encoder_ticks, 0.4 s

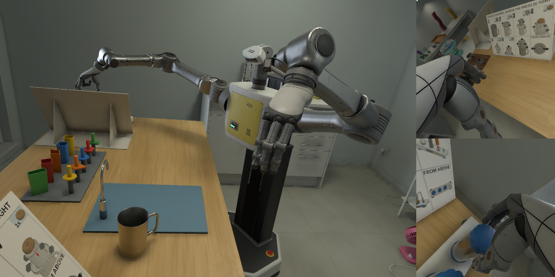R joints 82 93 -83 77 92 -55 23, 653 -695 176, -2 -1 -100, 95 -31 -2, 67, tips 12 9 134, 26 93 136, 7 92 136, -11 43 71. L joints 85 93 -52 92 81 -91 43, 609 570 366, 0 0 -100, -91 -42 0, 104, tips 9 10 133, 25 -112 135, 6 -113 135, -11 -113 131. Torso joints 625. Base. Camera 1035 897 601, -57 -72 -39, -81 58 10
2984,3109,1107,2924,3089,1419,2306,67,12,9,134,26,93,136,7,92,136,-11,43,71,3018,3103,1453,3095,2968,1013,2543,104,9,10,133,25,-112,135,6,-113,135,-11,-113,131,625,0,0,2048

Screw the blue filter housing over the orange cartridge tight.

2951,2999,1254,2595,3405,1233,1591,67,12,9,134,26,93,136,7,92,135,-11,43,71,3017,3103,1453,3095,2967,1014,2542,104,9,10,133,25,-112,135,6,-113,135,-11,-113,131,625,0,0,2048
